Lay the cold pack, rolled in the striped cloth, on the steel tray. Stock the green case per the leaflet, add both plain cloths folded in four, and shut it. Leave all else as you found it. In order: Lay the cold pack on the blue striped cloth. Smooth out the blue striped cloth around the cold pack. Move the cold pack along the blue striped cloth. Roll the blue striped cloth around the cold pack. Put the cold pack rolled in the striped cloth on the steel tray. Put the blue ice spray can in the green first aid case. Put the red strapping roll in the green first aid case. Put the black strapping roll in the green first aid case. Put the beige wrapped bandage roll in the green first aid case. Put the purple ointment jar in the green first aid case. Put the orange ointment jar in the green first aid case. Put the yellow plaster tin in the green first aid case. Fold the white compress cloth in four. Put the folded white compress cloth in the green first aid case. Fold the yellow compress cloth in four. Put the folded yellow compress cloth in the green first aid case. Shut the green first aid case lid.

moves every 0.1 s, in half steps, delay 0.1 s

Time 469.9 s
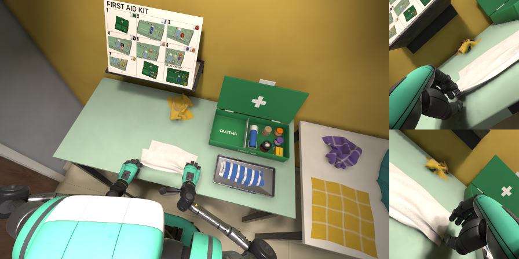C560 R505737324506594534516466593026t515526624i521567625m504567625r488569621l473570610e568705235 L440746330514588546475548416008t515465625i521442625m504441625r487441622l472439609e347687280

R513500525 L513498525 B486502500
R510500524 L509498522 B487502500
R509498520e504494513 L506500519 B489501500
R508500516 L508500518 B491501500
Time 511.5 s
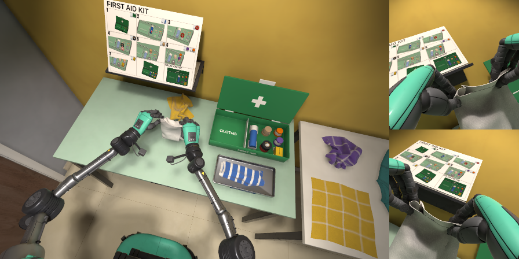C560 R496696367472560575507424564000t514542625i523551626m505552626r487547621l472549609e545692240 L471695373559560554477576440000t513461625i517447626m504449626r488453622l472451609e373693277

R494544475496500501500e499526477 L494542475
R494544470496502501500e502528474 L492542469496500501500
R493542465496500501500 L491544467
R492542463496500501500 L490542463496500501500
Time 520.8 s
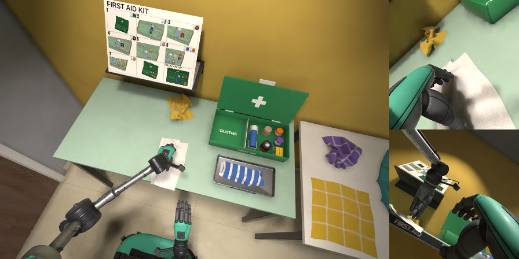C560 R495746284505528596501404528068t515505624i521588625m504589625r487589622l473589609e541716174 L481745343500600500476500403096t515512623i521396625m504394625r487394621l472399604e404705271

L498514501
L500518500
L500518500
L500512500
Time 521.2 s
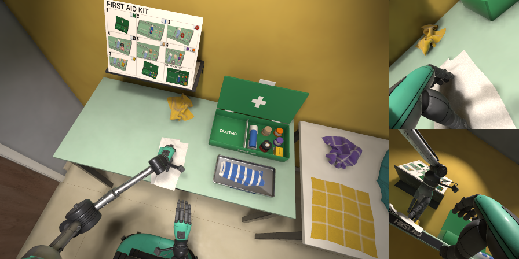C560 R495746284505528596501404528068t515505624i521588625m504589625r487589622l473589609e541716174 L480749343500600500476500403096t515512623i521396625m504394625r487394621l472398604e405706270

hold
L499504498
hold
L500504500
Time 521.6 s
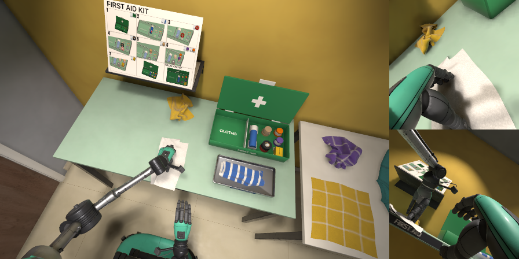C560 R495746284505528596501404528068t515505624i521588625m504589625r487589622l473589609e541716174 L480750343501600500476500403096t515512623i521396625m504394625r487394621l472398604e404706270

hold
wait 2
L500504500503500501500
L499504498504500501500
L499504498504500501500m500499500
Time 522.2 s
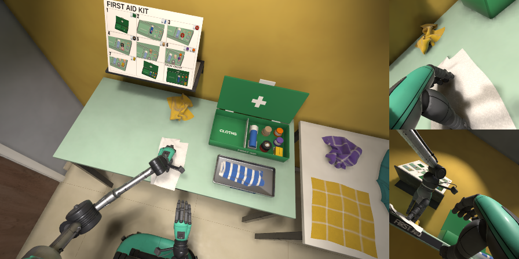C560 R495746284505528596501404528068t515505624i521588625m504589625r487589622l473589609e541716174 L480750343500600501476501403096t515512623i521396625m504394625r487394621l472398603e404707269

hold
hold
L500504500
hold
L499504498502504499500
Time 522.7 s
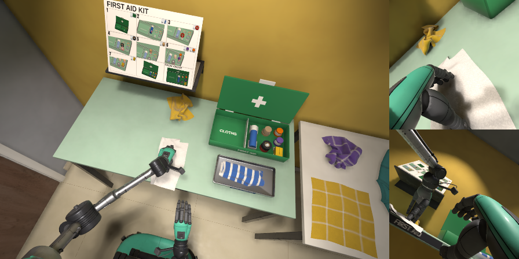C560 R495746284505528596501404528068t515505624i521588625m504589625r487589622l473589609e541716174 L480750343500600502476502403096t515513623i521396625m504393625r487394621l472398603e404707269

L499504498502512499500
L500506500500520500500
L498504501500524500500t500499500
L498504501502526499500m500501500
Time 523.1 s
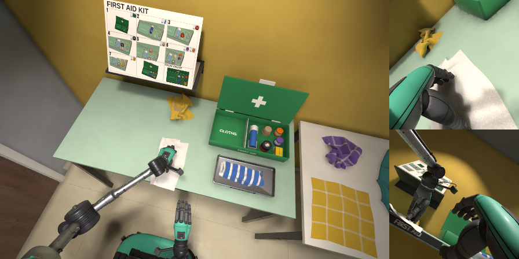C560 R495746283505528596501404528068t515505624i521588625m504589625r487589622l473589609e541716174 L481750343500600502467502406096t516513622i521396625m504393625r487394621l472397603e402707270

L498504501502526499500t499498500
L498504501500526500500
L500504500500526500500t499499500
L500504500500526500500t498501499m501501500
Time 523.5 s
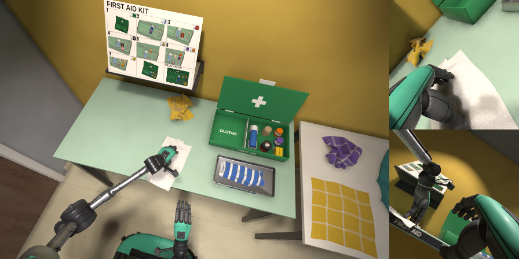C560 R495746284505528596501404528068t515505624i521588625m504589625r487589622l473589609e541716174 L481750343501600502450502414096t516513622i521396625m503393625r487394621l472397603e399706271

L498504501500526500500t498502498
L498504501500526500500t498502499
L499504498500528500500
L499504498500528500500t500499502m501501501
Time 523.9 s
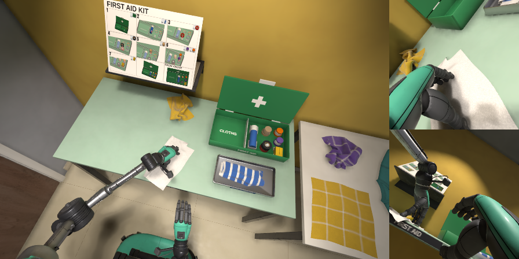C560 R495746284505528596501404528068t515505624i521588625m504589625r487589622l473589609e541716174 L481751343501600503434503425096t514515620i521396625m504393625r487394621l472397603e396705272

L499504496500526500500t501498501
L498504494498526501500
L498506492498526501500
L498506492500526500500t499500500
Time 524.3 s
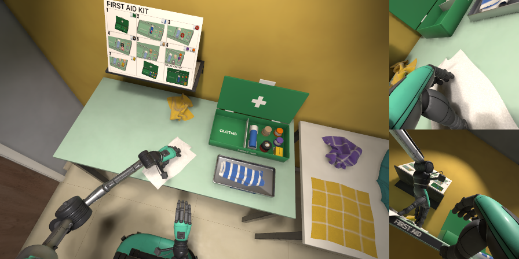C560 R495746283505528596501404528068t515505624i521588625m504589625r487589622l473589609e541716174 L481750342502600502423503437096t515515621i521396625m504393625r487394621l472397603e395703273

L497506490500526500500t499501499
L496504489498526501500
L496506487498526501500
L496506487498526501500t500501500
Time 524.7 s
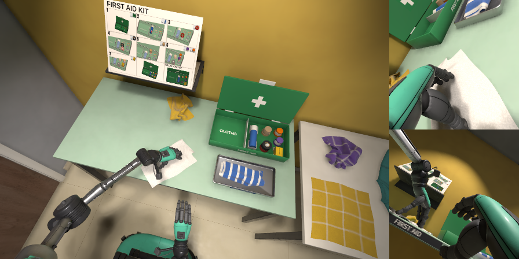C560 R495746284505528596501404528068t515505624i521588625m504589625r487589622l473589609e541716174 L480750340502600502412503452096t515516620i521396625m504393625r487394621l472397603e394702274

L495504485498526501500t500499502
L495506485498526501500
L495506485499526503500t501498501m500502501
L494506483500526500500
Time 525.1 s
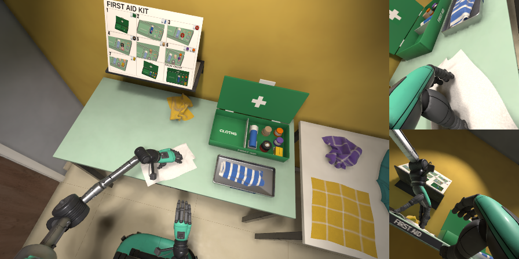C560 R495746283505528596501404528068t515505624i521588625m504589625r487589622l473589609e541716174 L480750337503600501404503471096t514516622i521396625m504394625r487394621l472397603e394701275

L494508481500528500500t501497500m500502500
L493506479498528501500
L494506475498526501500t502497501
L494506475500526500500
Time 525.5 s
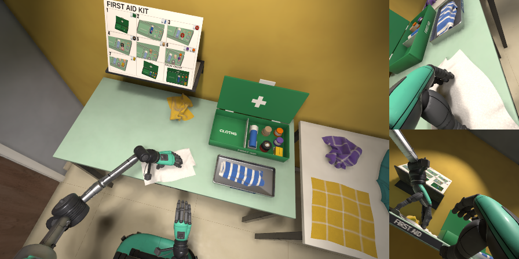C560 R495746284505528596501404528068t515505624i521588625m504589625r487589622l473589609e541716174 L479750333503600501401503490096t514513622i521396625m504394625r487394621l472397603e393701275

L493506473500526500500
L493506471498526501500t503498501
L493506471498526501500t503498501
L492506469498526501500t503498501m500500501
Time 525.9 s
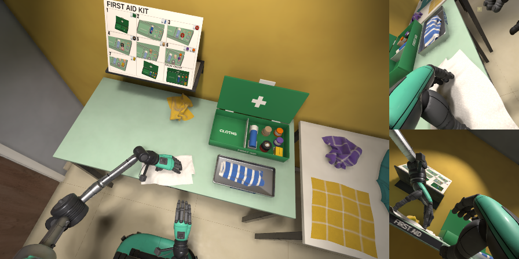C560 R495746284505528596501404528068t515505624i521588625m504589625r487589622l473589609e541716174 L478750327503600501400502509096t514512622i521396625m504394625r487394621l472397603e392701275

L493504473498522501500t503498501
L494504481497516499500t503497501
L496506489t502496501m501501500
L498506494500504500500t502496502
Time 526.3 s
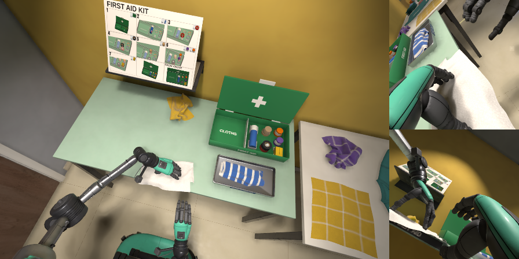C560 R495746284505528596501404528068t515505624i521588625m504589625r487589622l473589609e541716174 L477750322503600500403503523096t515512623i521396625m504394626r487394621l472397603e392701275

hold
Lt503496502
hold
hold
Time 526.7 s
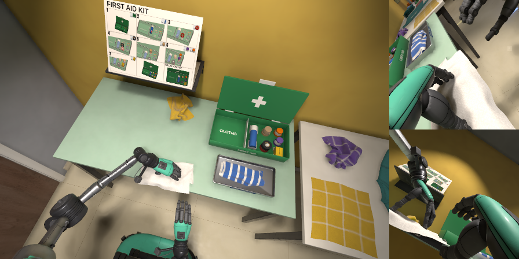C560 R495746284505528596501404528068t515505624i521588625m504589625r487589622l473589609e541716174 L477750322502600500403502524096t515510624i521396625m504394626r487394621l472397603e392701275

L497506499
L497504497497500499500t502498501
L498504492497502499500
L497504490497504499500
L496504487497506499500t502499500
L496504487499506498500
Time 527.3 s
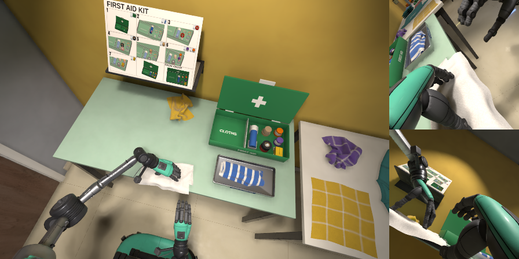C560 R495746284505528596501404528068t515505624i521588625m504589625r487589622l473589609e541716174 L476750320502600499403502526096t515510624i521396625m504394626r487394621l472397603e391702275

L496504489499504498500t502499500m500499499
L497502490497504499500m499499500
L496502495t502499501
hold
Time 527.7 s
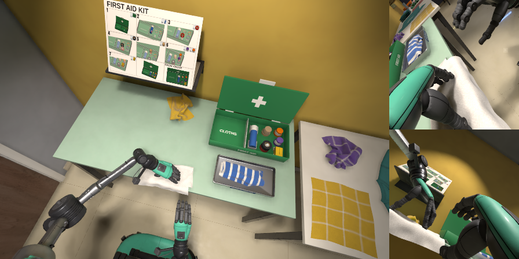C560 R495746284505528596501404528068t515505624i521588625m504589625r487589622l473589609e541716174 L476750318502600499404503529096t516511623i521396625m504393625r487394621l472397603e390702274

Lm500501500
Lt501499500
hold
hold
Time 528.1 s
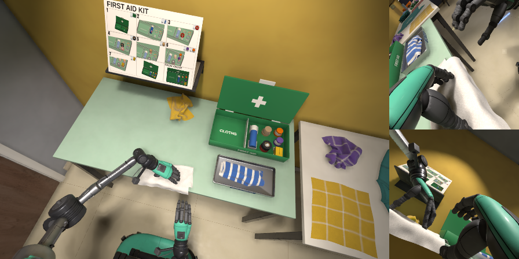C560 R495746284505528596501404528068t515505624i521588625m504589625r487589622l473589609e541716174 L475750318502600499404503529096t516512623i521396625m504394625r487394621l472397603e390702274

hold
Lt500499501
hold
hold
hold
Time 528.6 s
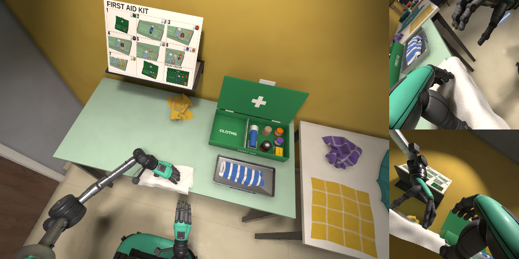C560 R495746284505528596501404528068t515505624i521588625m504589625r487589622l473589609e541716174 L476750318502600498404503529096t516512623i521396625m504394625r487394621l472397603e390702274

hold
hold
Lt500498500
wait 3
Lt500497501
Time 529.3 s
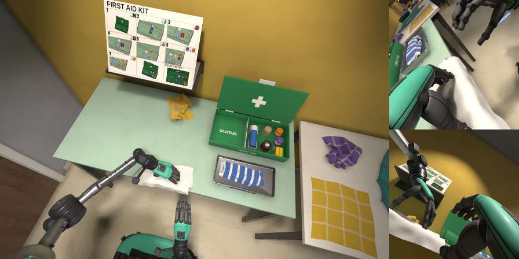C560 R495746284505528596501404528068t515505624i521588625m504589625r487589622l473589609e541716174 L475750318502600498404503529096t515510623i521396625m504394625r487394621l472397603e390702274

hold
Lt500497501
Lt500496501
hold
Lt500495501
hold
hold
Lt500498500
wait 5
Lt500498501
hold
L501504502
L501504504t501498500
L503504510
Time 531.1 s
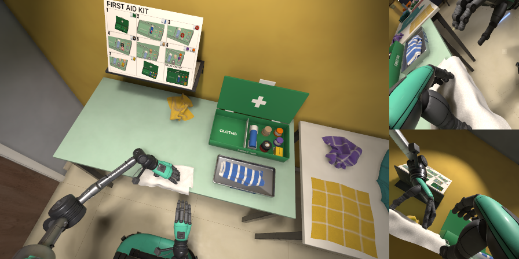C560 R495746284505528596501404528068t515505624i521588625m504589625r487589622l473589609e541716174 L476750318502600498404503529096t516510623i521396625m504394625r487394621l472397603e391702274

L504502513501500497500
L504502511
L502502508t498498501
hold
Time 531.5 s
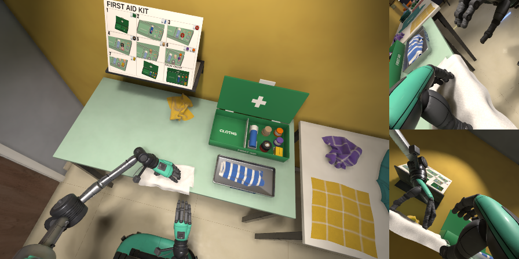C560 R495746284505528596501404528068t515505624i521588625m504589625r487589622l473589609e541716174 L476750320503600499404503529096t517509623i521396625m504394625r487394621l472397603e392701275

hold
Lt497498500
L499504503t497499500
hold
Lt498499500
hold
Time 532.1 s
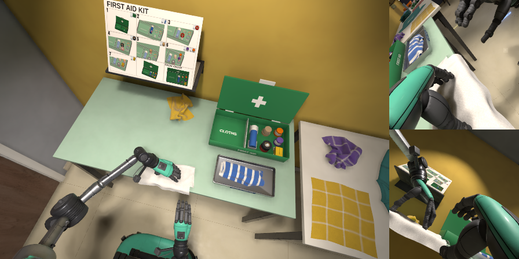C560 R495746284505528596501404528068t515505624i521588625m504589625r487589622l473589609e541716174 L476750321503600499404503529096t515509623i521396625m504394625r487394621l472397603e392701275

hold
hold
hold
Lt499499500
hold
hold
hold
hold
hold
hold
hold
Lt500499500
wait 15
L501502502499498498500
L502502506499496498500
L501502508499494498500
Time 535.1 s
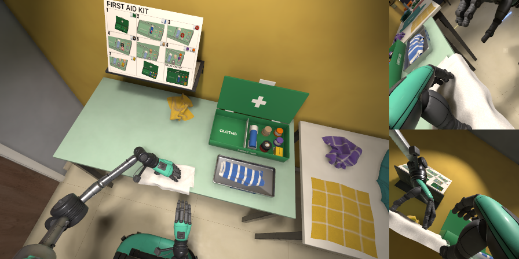C560 R495746284505528596501404528068t515505624i521588625m504589625r487589622l473589609e541716174 L476750321503600499404503528096t516509622i521396625m504394625r487394621l472397603e392701275

L502502512500492500500
L502502512500490500500
L502502512501490497500
L502502512501490497500
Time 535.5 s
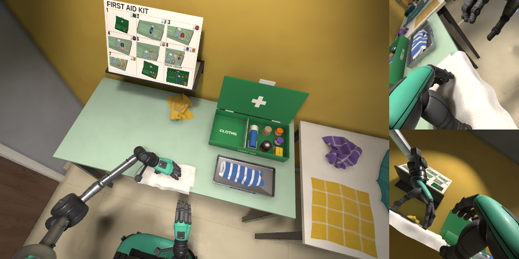C560 R495746284505528596501404528068t515505624i521588625m504589625r487589622l473589609e541716174 L477750323503600499402503521096t516509623i521396625m504394625r487394621l472397603e392701275

L500502513499490498500
hold
L500504506
L501504502500498500500
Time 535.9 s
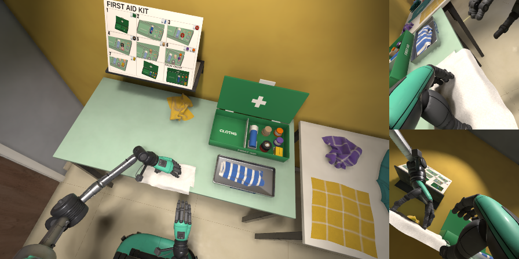C560 R495746284505528596501404528068t515505624i521588625m504589625r487589622l473589609e541716174 L477750325503600499401503517096t516509623i521396625m504394625r487394621l472397603e393701275

Lt498499500
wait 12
L501502502
hold
hold
hold
hold
hold
hold
hold
hold
hold
hold
Lt499499501
hold
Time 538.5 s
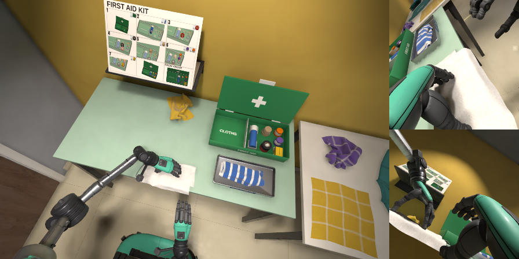C560 R495746284505528596501404528068t515505624i521588625m504589625r487589622l473589609e541716174 L477750325503600499401503516096t515509622i521396625m504394625r487394621l472397603e393701275

hold
hold
Lt499498500
Lt499499500
hold
hold
Lt499498500
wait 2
Lt499498501
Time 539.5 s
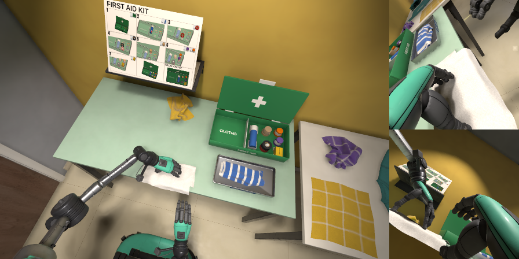C560 R495746284505528596501404528068t515505624i521588625m504589625r487589622l473589609e541716174 L477750325503600499401503516096t515509623i521396625m504394625r487394621l472397603e393701275

hold
hold
hold
Lt500499500
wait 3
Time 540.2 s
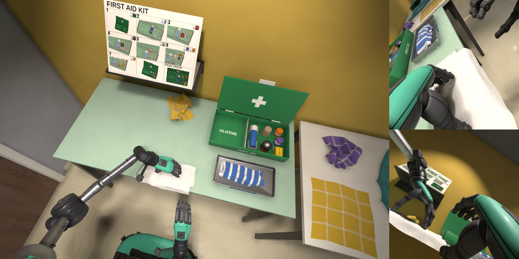C560 R495746284505528596501404528068t515505624i521588625m504589625r487589622l473589609e541716174 L477750325503600499401503516096t516509623i521396625m504394625r487394621l472397603e393701275

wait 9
L498504501500500500500
L500504500501500504500
hold
L500504500501502502500
L498506501t500503500
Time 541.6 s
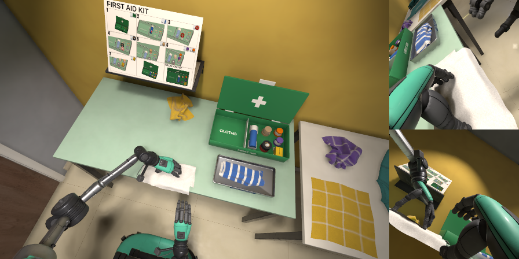C560 R495746284505528596501404528068t515505624i521588625m504589625r487589622l473589609e541716174 L477750325501600500401501516096t515508623i521396625m504394625r487394621l472397603e393701275

L498506501501500502500
Lt500504499
Lm501500501
hold
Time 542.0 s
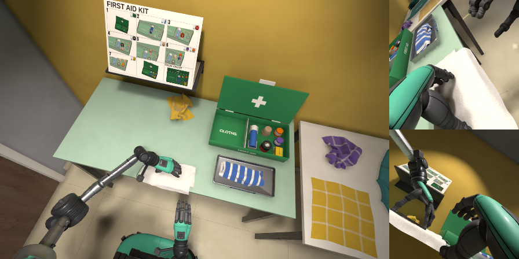C560 R495746284505528596501404528068t515505624i521588625m504589625r487589622l473589609e541716174 L477750325501600501401501516096t515511623i521396625m504394625r487394621l472397603e393701275

hold
Lt500500501
hold
hold
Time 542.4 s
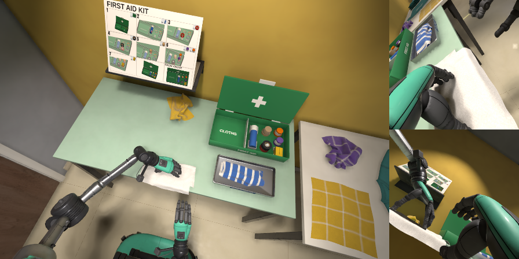C560 R495746284505528596501404528068t515505624i521588625m504589625r487589622l473589609e541716174 L477750325502600501401502516096t515513623i521396625m504393625r487394621l472397603e393701275

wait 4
L500506500
hold
hold
Lt499500500
hold
Lm500501500
hold
L498506501498500501500
hold
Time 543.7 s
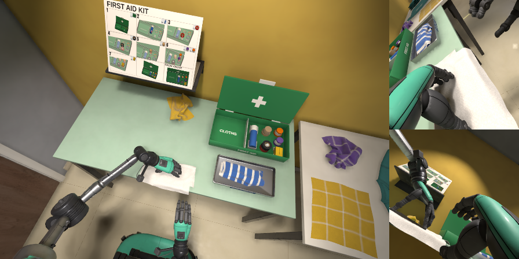C560 R495746284505528596501404528068t515505624i521588625m504589625r487589622l473589609e541716174 L477750325502600500401502516096t515513623i521396625m504394625r487394621l472397603e393701275

L498506501500500500500t500499500
hold
hold
L498504501
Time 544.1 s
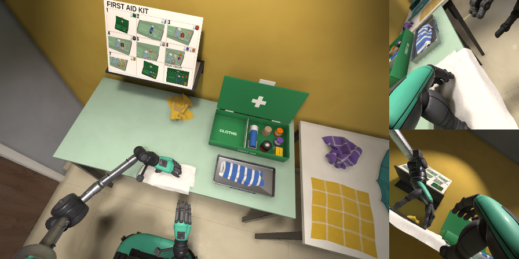C560 R495746283505528596501404528068t515505624i521588625m504589625r487589622l473589609e541716174 L477750325502600500401502516096t515513622i521396625m504394625r487394621l472397603e393701275

Lm500500501
hold
Lt501498500
Lt501497500
hold
